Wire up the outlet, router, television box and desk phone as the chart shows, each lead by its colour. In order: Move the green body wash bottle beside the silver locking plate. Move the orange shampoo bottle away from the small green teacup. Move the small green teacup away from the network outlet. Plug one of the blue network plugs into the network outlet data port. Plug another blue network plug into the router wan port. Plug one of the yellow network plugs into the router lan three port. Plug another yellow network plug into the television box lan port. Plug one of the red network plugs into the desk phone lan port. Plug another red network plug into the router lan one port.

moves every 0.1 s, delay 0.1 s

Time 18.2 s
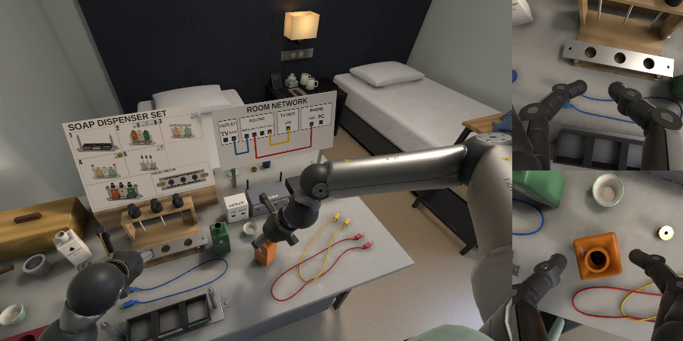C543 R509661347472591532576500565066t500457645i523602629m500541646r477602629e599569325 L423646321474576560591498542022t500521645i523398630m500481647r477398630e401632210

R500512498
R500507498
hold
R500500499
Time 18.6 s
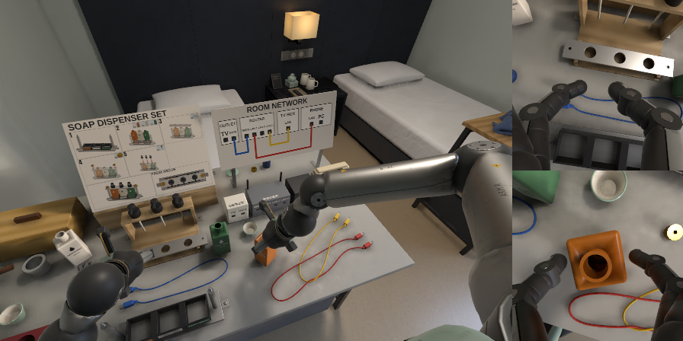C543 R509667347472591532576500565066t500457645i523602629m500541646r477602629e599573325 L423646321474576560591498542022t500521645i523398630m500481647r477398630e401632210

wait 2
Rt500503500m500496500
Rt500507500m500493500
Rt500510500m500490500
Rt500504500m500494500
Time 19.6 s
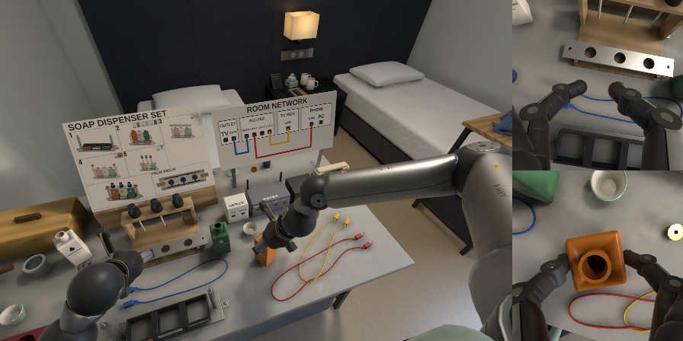C543 R509667347472591532576500565050t500465645i523601630m500532646r477601630e599573325 L423646321474576560591498542022t500521645i523398630m500481647r477398630e401632210

R500497499t500530490i500494505m500458482r500494505
R500492499500500499500t500530490i500494505r500494505
R501487494t500527492i500493505m500461485r500493505
R504482486t500525492m500463486
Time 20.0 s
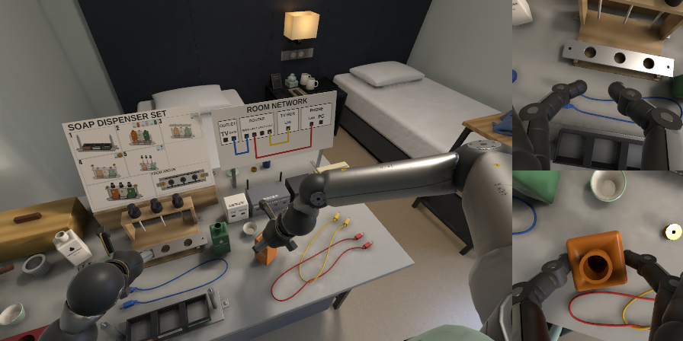C543 R509665347473591532576500565047t500466644i523595635m500531646r477595635e599572325 L423646321474576560591498542022t500521645i523398630m500481647r477398630e401632209

R507488482t500524493i500493504m500465487r500493504e507492498
R507504480t500523494i500493504m500466488r500493504
R506514484i500493504r500493504
R503514492i500493504m500467489r500493504
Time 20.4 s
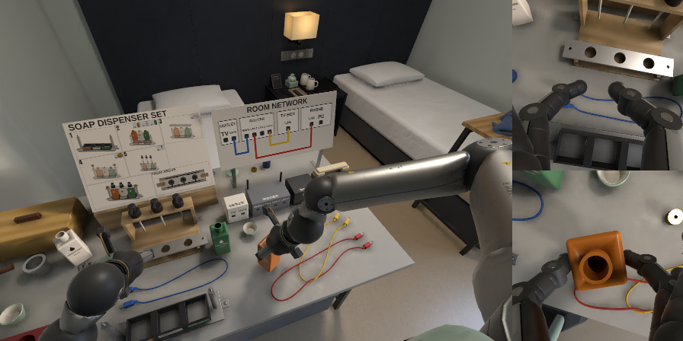C543 R511664340473591532576500565048t500466645i523587641m500532646r477587641e601570324 L423646321474576560591498542022t500521645i523398630m500481647r477398630e401632210

R501509498t500522494i500493503r500493503 L500500499
hold
hold
hold
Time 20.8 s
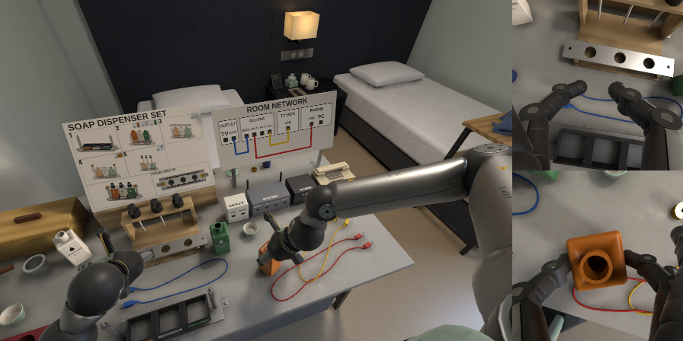C543 R512667339473591532576500565048t500466645i523579644m500532646r477579644e601573323 L423646321474576560591498542022t500521645i523398630m500481647r477398630e401632209

hold
Rt500511498m500483496
Rt500499500m500499500
Rm500501500
hold
R500500499t500499500
Rm500501500
Rt500495500i500502499m500504500r500502499
Rt500492500i500511494m500508500r500511494
Rt500493500i500514492m500507500r500514492
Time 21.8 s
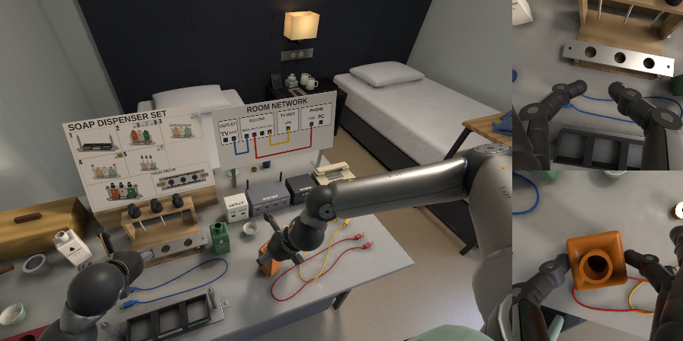C543 R512667339473591532576500565054t500463645i523579644m500535646r477579644e601573323 L423646321474576560591498542022t500521645i523398630m500481647r477398630e401632209

Rt500496500i500517489m500504500r500517489
Rt500499500i500513491r500513491
Ri500510493r500510493
R500496499i500507495r500507495
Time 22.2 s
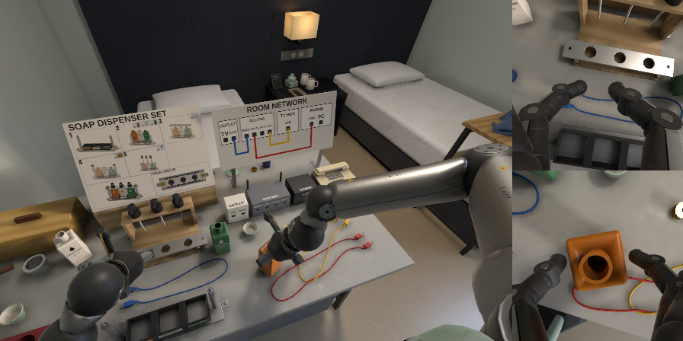C543 R512667339473591532576500565066t500457645i523595634m500541646r477595634e601573323 L423646321474576560591498542022t500521645i523398630m500481647r477398630e401632209

R500491499i500503498r500503498
R500482499i500502499r500502499
R500471499
R499464502500501499500
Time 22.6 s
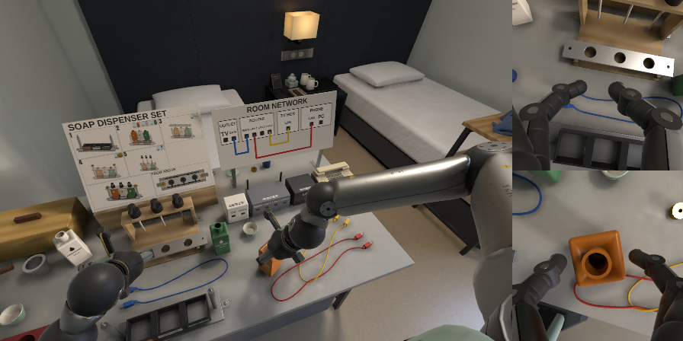C543 R512664339473591532576500565066t500457645i523602629m500541646r477602629e602571323 L423646321474576560591498542022t500521645i523398630m500481647r477398630e401632209

R497464507498502498500
R491477518495504496500i500501499r500501499
R483499531493505495500
R478515539492506494500e455500521
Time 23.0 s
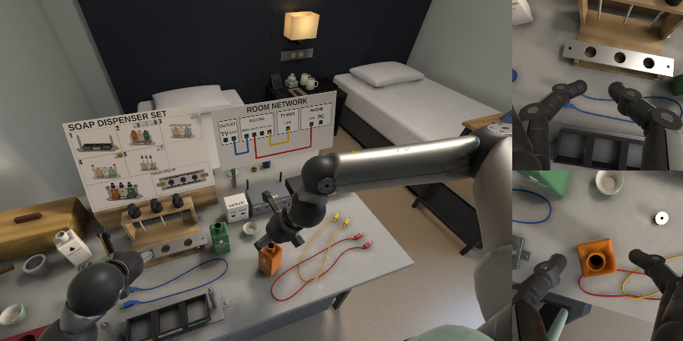C543 R510651343476592530578500563066t500457645i523601630m500541646r477601630e598564327 L423646321474576560591498542022t500521645i523398630m500481647r477398630e401632210

R477522540492506494500i500502498r500502498e452504519
R478523539492506494500e451507516
R480526536493506495500
R483528530495505496500
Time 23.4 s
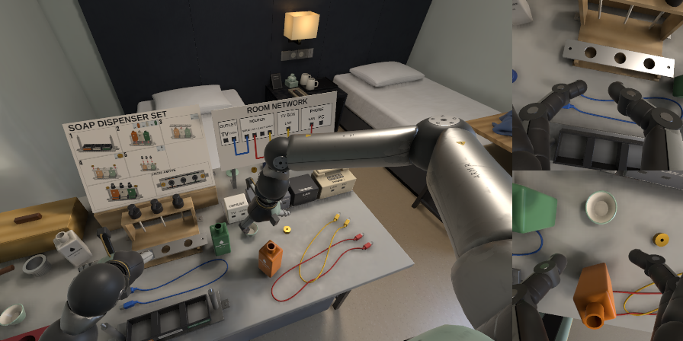C543 R501660359487597519583501556066t500457645i523601631m500541646r477601631e579566334 L423647321474576560591498542022t500521645i523398630m500481647r477398630e401632209

R488530522496503497500
R494527512498502498500
R498518505
R500509501
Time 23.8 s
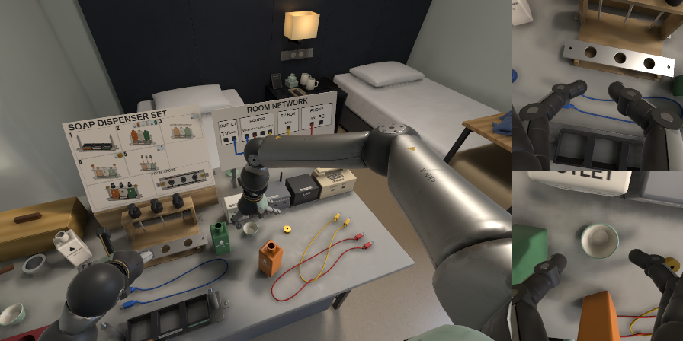C543 R495673369493599512586500551066t500457645i523601631m500541646r477601631e563572336 L423646321474576560591498542022t500521645i523398630m500481647r477398630e401632209

R501503499
R501500499
hold
hold
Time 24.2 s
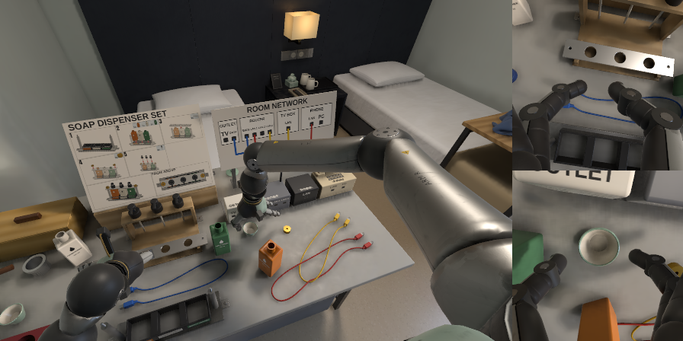C543 R495675370493599513586500551066t500457645i523601631m500541646r477601631e562573336 L423646321474576560591498542022t500521645i523398630m500481647r477398630e401632209

R500502499
R501505500
R501509500
R501513501499500500500
R501516500
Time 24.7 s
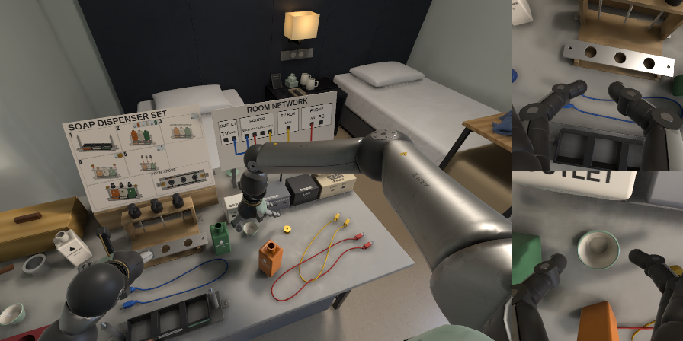C543 R495678370493599513586500551066t500457645i523601631m500541646r477601631e562574336 L423646321474576560591498542022t500521645i523398630m500481647r477398630e401632209

R501516500
R500511499
R500506499
hold
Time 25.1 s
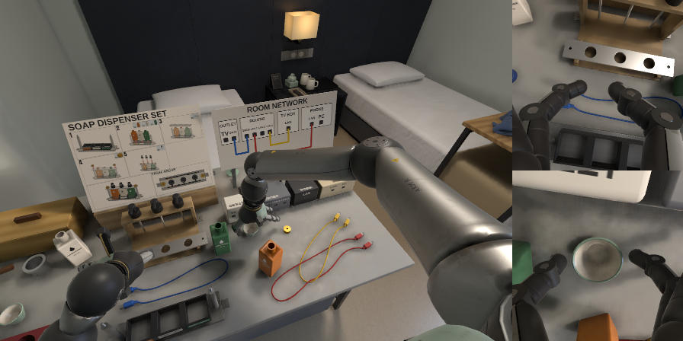C543 R495684371493599511586500551066t500457645i523601631m500541646r477601631e560578335 L423646321474576560591498542022t500521645i523398630m500481647r477398630e401632209

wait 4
R501499500
hold
hold
R501499499
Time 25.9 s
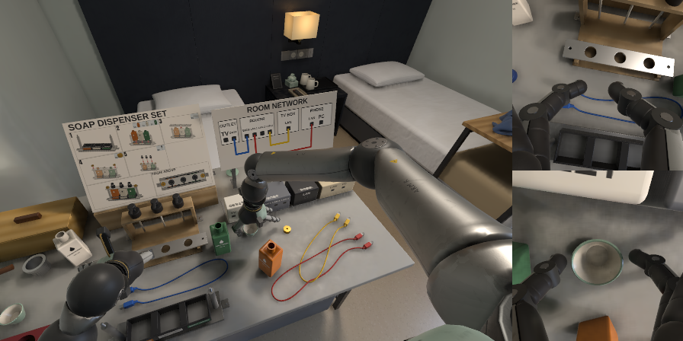C543 R496685371493599512586500551066t500457645i523601631m500541646r477601631e559578335 L423646321474576560591498542022t500521645i523398630m500481647r477398630e401632209

hold
Rt500502500i500502498m500498500r500502498
Rt500505500m500495500
Rt500509500m500491500
Rt500511500i500502498m500489500
Rt500503500m500496500r500502498
Rt500513498i500500499m500481496r500500499
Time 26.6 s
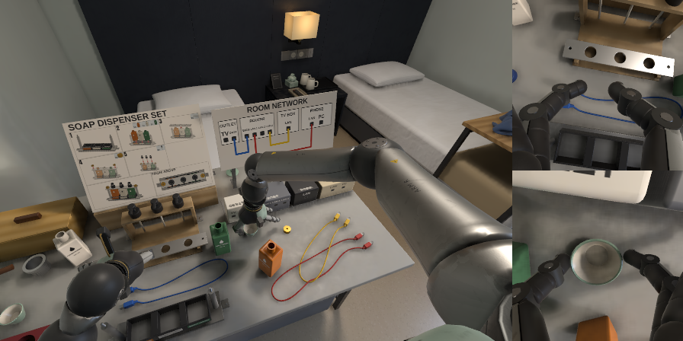C543 R496685371493599512586500551052t500464645i523600631m500534647r477600631e560578335 L423646321474576560591498542022t500521645i523398630m500481647r477398630e401632209

Rt500524493i500498502m500466487r500497502
Rt500532488i500495504m500456479r500495504
Rt500530489i500494504m500458480r500495504
R501494498t500529489i500494504r500496503
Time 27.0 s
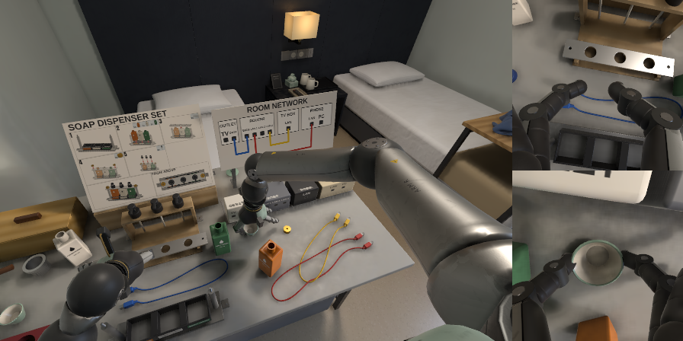C543 R496685371493599512586500551041t500469644i523597634m500528646r477595636e560578335 L423646321474576560591498542022t500521645i523398630m500481647r477398630e401632209

R501489496t500527491i500493505m500459482r500497502
R501484489t500526491i500493504m500460482
R501484480t500526492i500493504m500461483
R502496477t500525492r500501500
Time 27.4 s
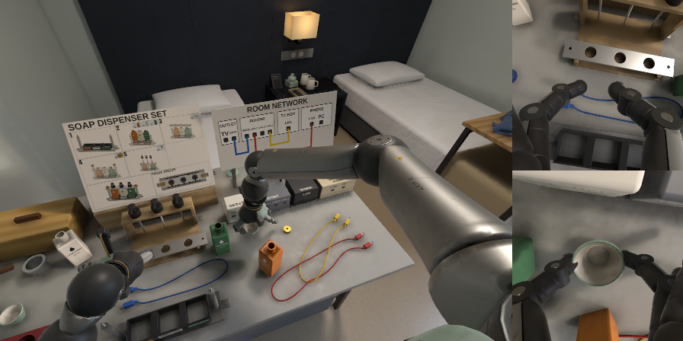C543 R496681369493599512586500551041t500470644i523589640m500529646r477588640e562576335 L423646321474576560591498542022t500521645i523398630m500481647r477398630e401632209

R502511478i500495503m500462484
R501516486500500500500t500524492i500495503
R501512495r500499500
Ri500498501m500463485r500497502
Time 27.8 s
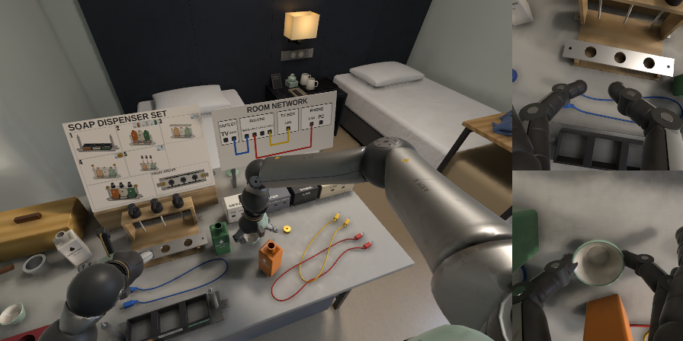C543 R496683361493599512586500551041t500470644i523582643m500529646r477588640e564578335 L423646321474576560591498542022t500521645i523398630m500481647r477398630e401632209

R500501499
Rt500524493r500496502
Rr500499501
Rt500518495m500471490
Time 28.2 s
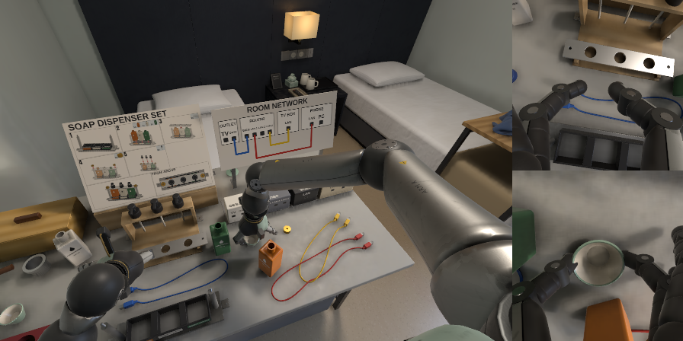C543 R496685361493599512586500551041t500470644i523580645m500529646r477584643e564579334 L423646321474576560591498542022t500521645i523398630m500481647r477398630e401632209

Rt500506499m500489498r500502499
Rt500500499m500500501
Rt500499500m500501500
Rr500502498
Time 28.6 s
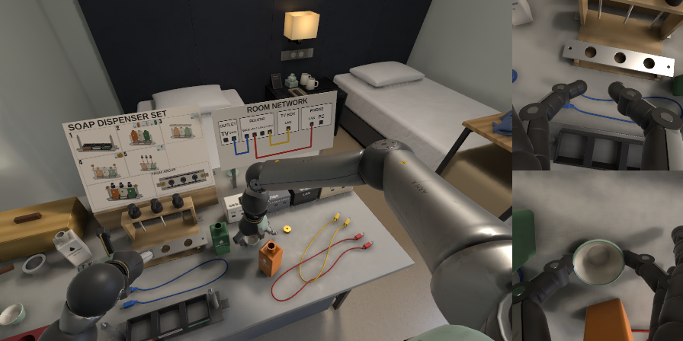C543 R496685361493599512586500551044t500469644i523580645m500531647r477584643e564579334 L423646321474576560591498542022t500521645i523398630m500481647r477398630e401632209

Rt500499500m500500499r500502499
Rt500497500m500501499
Rt500493500i500507496m500506499
Rt500490500i500513492m500509500r500508495
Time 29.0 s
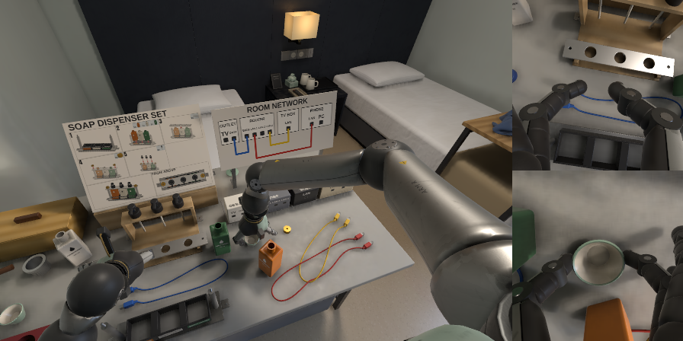C543 R496685361493599512586500551048t500467644i523580644m500532646r477585643e564579334 L423646321474576560591498542022t500521645i523398630m500481647r477398630e401632209

Rt500493501i500517489m500506501r500513491
Rt500496501i500513491r500511492
Ri500510492
Ri500506495 L501499500
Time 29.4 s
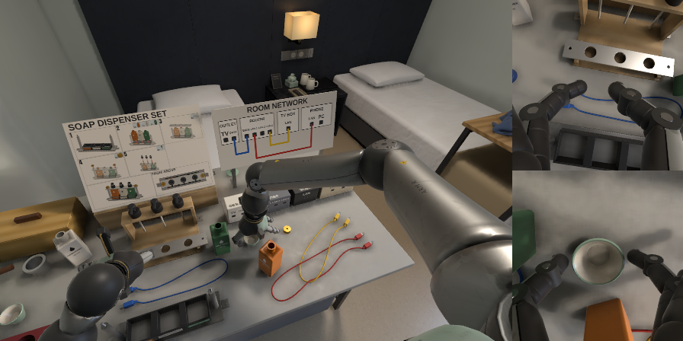C543 R496685361493599512586500551063t500459645i523597634m500539647r477595636e564579334 L423646321474576560591498542022t500521645i523398630m500481647r477398630e401632209

R501495499i500505496r500504497 L505498503501503501500
R501489499 L510496506502506502500
R500479499r500504497 L516493511503511505500
R500470499r500504496 L522491516505515507500
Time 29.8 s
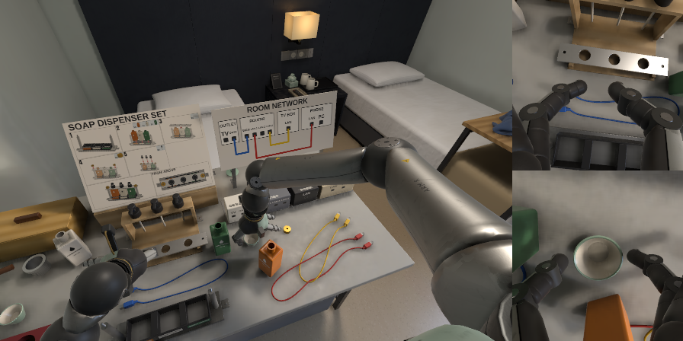C543 R496682361493599512586500551063t500459645i523603629m500539647r477598633e565578335 L426645323476574563593499536022t500521645i523398630m500481647r477398630e401632210

R500461499r500504496 L526490519506519508500
R500457499 L529490521506522509500
R501459499r500502498 L531490520506524509500
R501466499 L530490519505524509500
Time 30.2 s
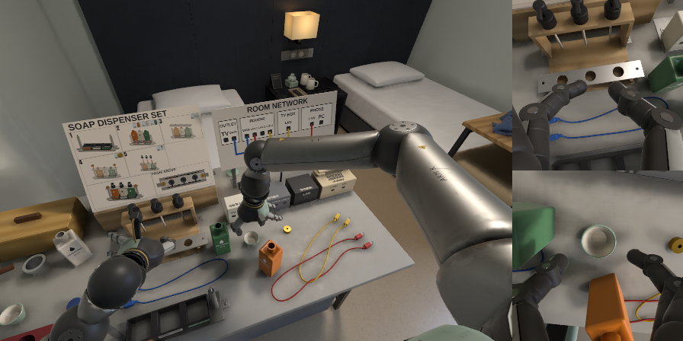C543 R496665361492599512586500551063t500459645i523603629m500539647r477598633e568570336 L437641332487566574599510508022t500521645i523398630m500481647r477398630e401632215

R501476499 L528492516504524510500
R501485500r500505495 L524492513504524510500
R500493499 L519494508502523509500
L515496504500521508500
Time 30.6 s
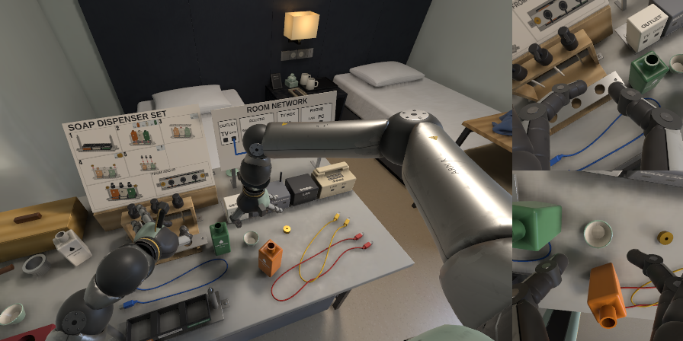C543 R496656361493599512586500551063t500459645i523603629m500539647r477597634e569564336 L449637340506561579593525474022t500521645i523398630m500481647r477398630e420640217

L510498500499519508500e537501534
L505499497498517507500e507494539
L502499496497516507500e466487537
L498498495496515507500e423474531
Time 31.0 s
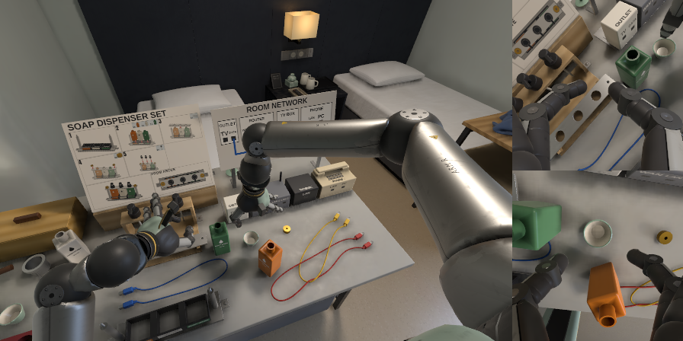C543 R496656361493599512586500551063t500459645i523603629m500539647r477598633e569564336 L453636340520563575579535449022t500521645i523398630m500481647r477398630e435642228

L491500491494513507500e407462523
L487501488493512506500e419457518
L484501486492513506500e432454515
L474503481489514508500e431443510
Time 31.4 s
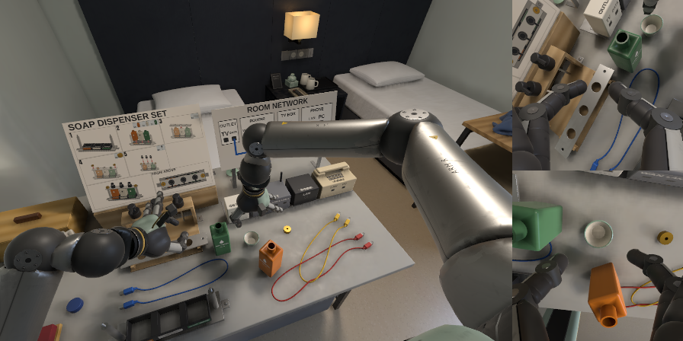C543 R496656361493599512586500551063t500459645i523603629m500539647r477598633e570564336 L450637336527572565564537433022t500521645i523398630m500481647r477398630e404629238

L462505474486514509500e432433504
L454507471484512508500e444437496
L452510470484509506500e458446490
L453514471485506505500e468453487
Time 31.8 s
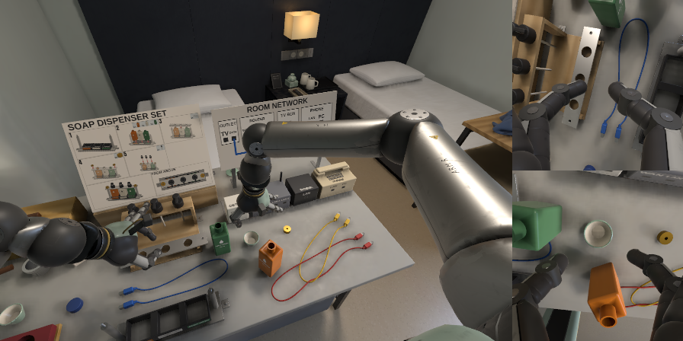C543 R496656360493599512586500551063t500459645i523603629m500539647r477598633e570564336 L434640325528586543545528415022t500521645i523398630m500481647r477398630e377604239

L456519473486505505500e476461487
L460525476488504504500e483469488
L465533479490503504500e489477491
L471541483492502503500e493484495
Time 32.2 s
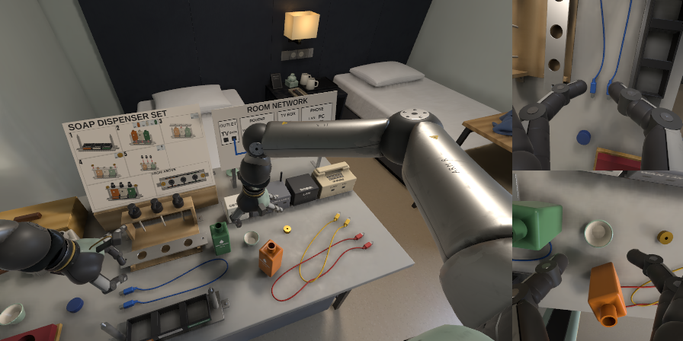C543 R496656361493599512586500551063t500459645i523603629m500539647r477598633e570564336 L416650313524594524538514408022t500521645i523398630m500481647r477398630e366587233

L479545487494501502500e498495499
L487544491496501502500e503508501
L494539495e506514503
L498528497499500501500e504510502
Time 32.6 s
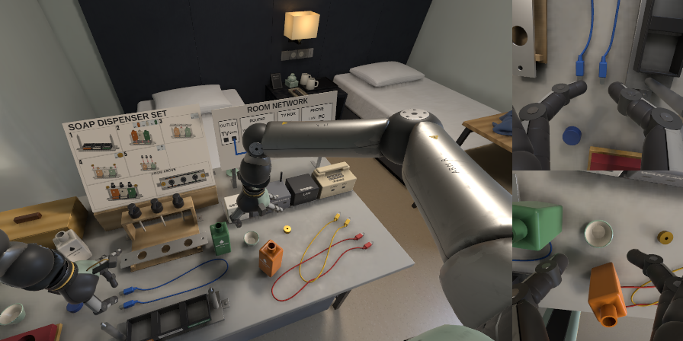C543 R496656361493599512586500551063t500459645i523603629m500539647r477598633e570564336 L408669309522596515535507407022t500521645i523398630m500481647r477398630e365584231

L500516498
L501506499
hold
hold
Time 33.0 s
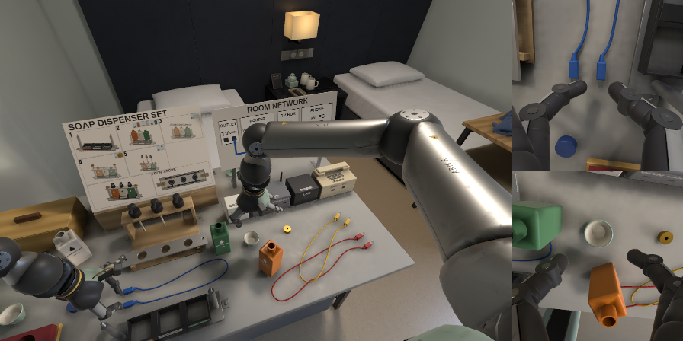C543 R496656360493599512586500551063t500459645i523603629m500539647r477598633e570564336 L407676308522597515535506407022t500521645i523398630m500481647r477398630e366587231

hold
hold
hold
L502498500
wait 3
L501501499
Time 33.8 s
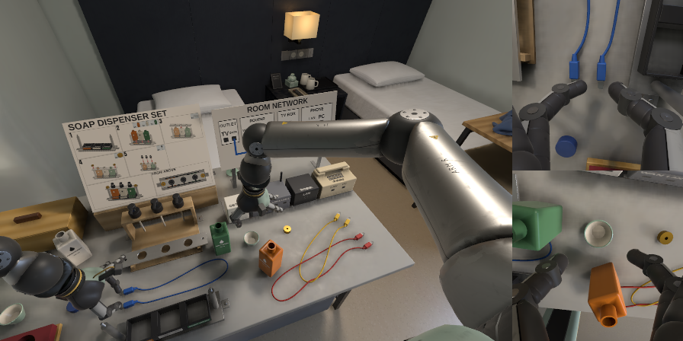C543 R496656361493599512586500551063t500459645i523603629m500539647r477598633e570564336 L408675308521597515535507407022t500521645i523398630m500481647r477398630e366587231

L501503499
L501505499500499500500
L501505499
L501505498
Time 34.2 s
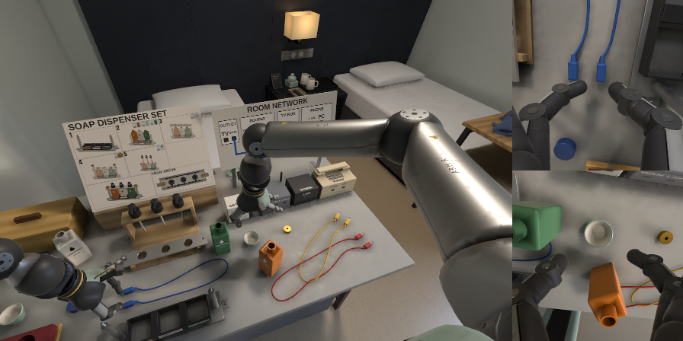C543 R496656361493599512586500551063t500459645i523603629m500539647r477598633e570564336 L408677308521597515536506407022t500521645i523398630m500481647r477398630e366588231

L501505498501499500500
L501505499
L501504499
L501504499500499500500
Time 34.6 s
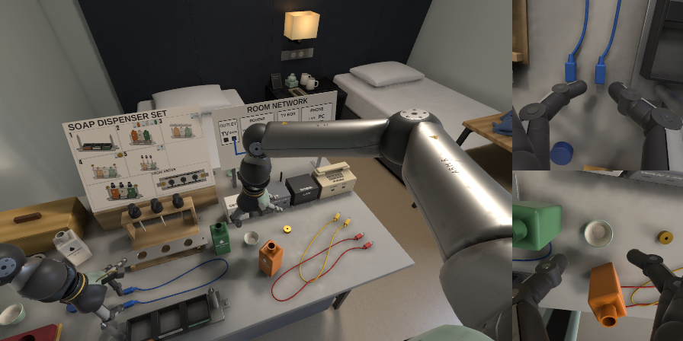C543 R496656361493599512586500551063t500459645i523603629m500539647r477598633e570564336 L408680308521596516537507407022t500521645i523398630m500481647r477398630e366589231

L501505499
L501505499
L501505499
L501505498
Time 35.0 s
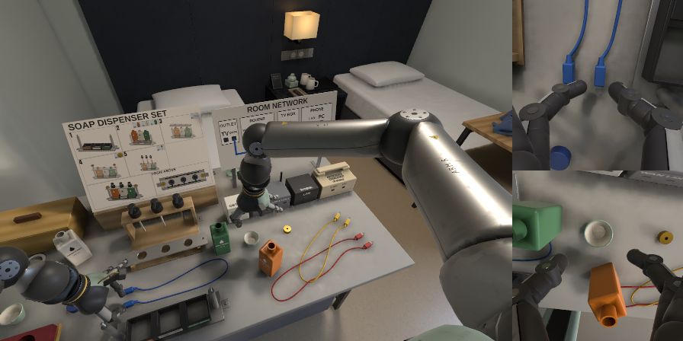C543 R496656361493599512586500551063t500459645i523603629m500539647r477598633e570564336 L408682308521596516538507408022t500521645i523398630m500481647r477398630e367590231

L501505499500499500500
L501504499
L501504499
L500505499
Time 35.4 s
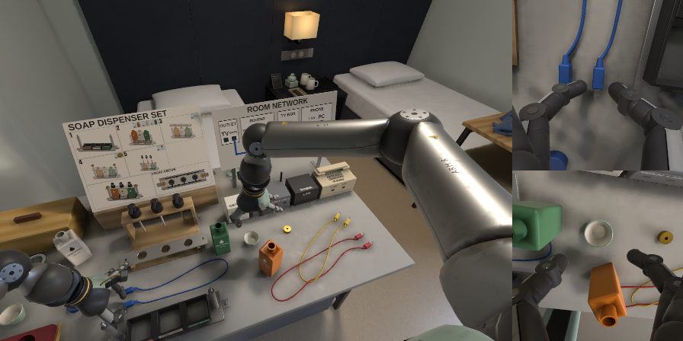C543 R496656361493599512586500551063t500459645i523603629m500539647r477598633e570564336 L408685308521596516539507408022t500521645i523398630m500481647r477398630e367591231

L500505500
L501504499
L501504499
L501505499
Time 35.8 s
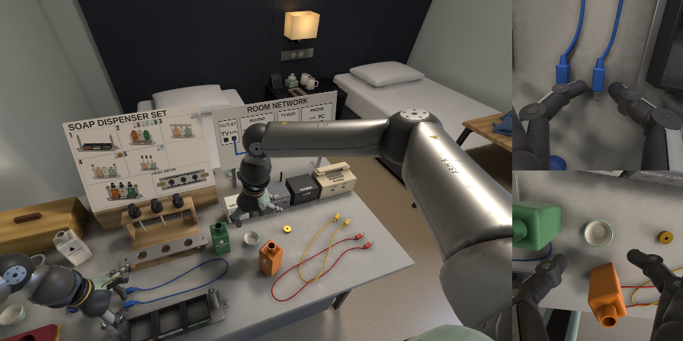C543 R496656361493599512586500551063t500459645i523603629m500539647r477598633e570564336 L408687308521596516538507408022t500521645i523398630m500481647r477398630e368592231

L501505499
L501499499
L501499500
hold
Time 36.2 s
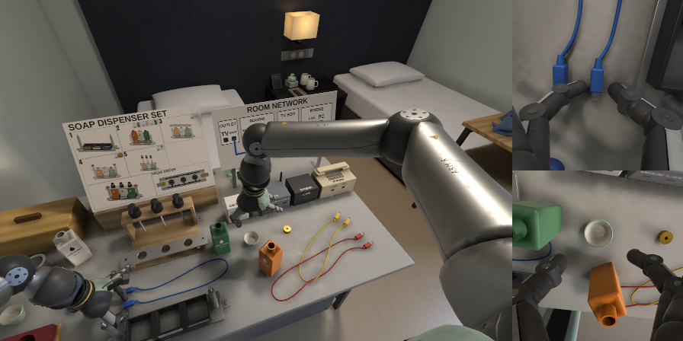C543 R496656361493599512586500551063t500459645i523603629m500539647r477598633e569564336 L408688308521596516539507408022t500520645i523398630m500481647r477398630e368593231

hold
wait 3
Rt500504500m500496500 Lt500497500m500504500
Rt500507500m500493500 Lt500496500m500505500
Rt500510500m500490500 Lt500496500m500505500
